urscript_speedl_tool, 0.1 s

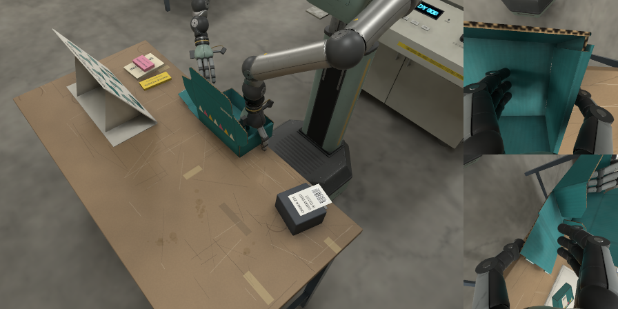R -94 1013 1171, 14 65 -74, 10 -76 -65, 56, tips 0 -37 145, 23 36 146, 0 36 146, -23 36 147. L 87 1029 876, 4 100 -5, 63 -6 -77, 99, tips 0 60 145, 23 -57 147, 0 -58 147, -23 -59 147. Base. Camera 1053, 1 79 61, 100 -1 0

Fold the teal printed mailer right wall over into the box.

speedl(in_tool([0.036, 0.178, -0.079, 0.85, 0.02, -0.02]), a=5) # right
rq_move(142) # right
set_thumb([0.000, 0.000, 0.000]) # right
set_index([0.000, 0.000, 0.000]) # right
set_middle([0.000, 0.000, 0.000]) # right
set_ring([0.000, 0.000, 0.000]) # right
speedl(in_tool([0.000, 0.000, 0.000, 0.00, 0.00, 0.00]), a=5) # left
rq_move(51) # left
set_thumb([0.000, 0.000, 0.000]) # left
set_index([0.000, 0.000, 0.000]) # left
set_middle([0.000, 0.000, 0.000]) # left
set_ring([0.000, 0.000, 0.000]) # left
set_base([0.000, 0.000, 0.00])
